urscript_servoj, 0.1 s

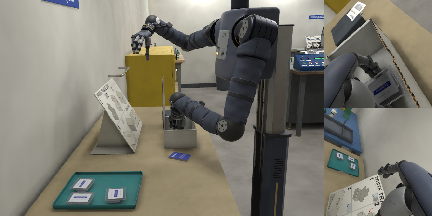R joints 45 74 -27 125 107 -57 -17, 440 -201 395, 17 30 -94, 47 81 35, 96, tips 15 -12 123, 23 106 124, 6 106 125, -10 40 66, -22 39 59. L joints 17 13 -63 105 41 -70 -34, 280 -100 22, 0 0 -100, 13 99 0, 60, tips 15 -8 125, 24 -84 126, 7 -83 125, -11 -42 58, -22 -42 52. Torso joints 844. Base. Camera 520 1235 508, -11 -96 -25, -99 12 -3
servoj([0.7868, 1.2917, -0.4744, 2.1808, 1.8681, -0.9897, -0.2981]) # right
rq_move(0) # right
set_thumb([0.015, -0.012, 0.123]) # right
set_index([0.023, 0.106, 0.124]) # right
set_middle([0.006, 0.106, 0.125]) # right
set_ring([-0.010, 0.040, 0.066]) # right
set_little([-0.022, 0.039, 0.059]) # right
servoj([0.3018, 0.2200, -1.0958, 1.8314, 0.7206, -1.2163, -0.5879]) # left
rq_move(94) # left
set_thumb([0.015, -0.008, 0.125]) # left
set_index([0.024, -0.084, 0.126]) # left
set_middle([0.007, -0.083, 0.125]) # left
set_ring([-0.011, -0.042, 0.058]) # left
set_little([-0.022, -0.042, 0.052]) # left
set_torso([0.844])
set_base([0.000, 0.000, 0.0000])

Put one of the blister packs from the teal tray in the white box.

servoj([0.7866, 1.2920, -0.4741, 2.1798, 1.8690, -0.9899, -0.2992]) # right
set_middle([0.005, 0.106, 0.125]) # right
set_little([-0.021, 0.039, 0.060]) # right
servoj([0.3015, 0.2187, -1.0965, 1.8275, 0.7201, -1.2141, -0.5897]) # left
rq_move(134) # left
set_thumb([0.016, -0.010, 0.125]) # left
set_index([0.024, -0.083, 0.126]) # left
set_middle([0.007, -0.082, 0.125]) # left
set_ring([-0.011, -0.042, 0.057]) # left
set_little([-0.021, -0.041, 0.053]) # left
set_base([0.000, 0.000, -0.0002])
